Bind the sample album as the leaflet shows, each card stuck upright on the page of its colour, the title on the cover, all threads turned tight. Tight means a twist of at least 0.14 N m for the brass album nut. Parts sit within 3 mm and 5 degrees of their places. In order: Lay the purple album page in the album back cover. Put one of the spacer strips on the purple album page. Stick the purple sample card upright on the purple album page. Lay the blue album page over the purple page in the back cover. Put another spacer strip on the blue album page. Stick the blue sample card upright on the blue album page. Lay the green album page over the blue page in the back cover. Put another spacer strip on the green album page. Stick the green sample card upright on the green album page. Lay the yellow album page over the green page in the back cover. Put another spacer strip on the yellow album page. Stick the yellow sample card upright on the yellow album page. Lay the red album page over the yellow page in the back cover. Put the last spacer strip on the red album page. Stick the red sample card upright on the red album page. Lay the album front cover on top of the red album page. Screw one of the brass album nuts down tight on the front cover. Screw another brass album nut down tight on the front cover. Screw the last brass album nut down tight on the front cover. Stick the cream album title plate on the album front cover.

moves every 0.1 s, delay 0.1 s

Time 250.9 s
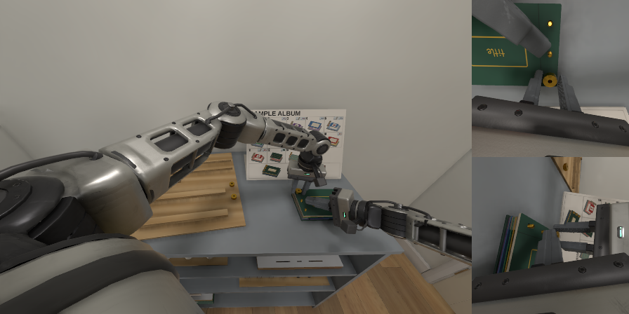C537 R556611334436544563469410531000e596542242 L554616346500600500401500489027e488537328

L500500500500443500500
L500500500500443500500e502495499
L500500500500443500500
L500500499500443500500
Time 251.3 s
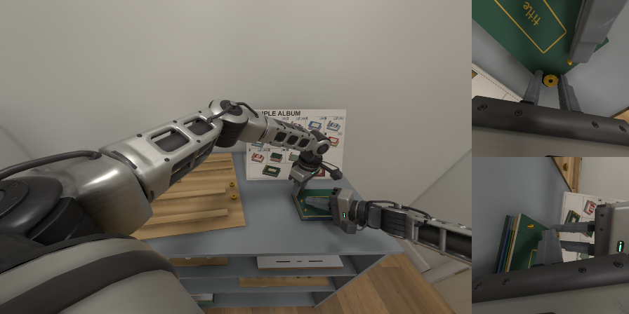C537 R556610334436544563469410531000e596542242 L554615346500600500441500419027e489535327

L500500500500444500500
L500500500500454500500
L500500500500467500500e503496499
L500500500500482500500
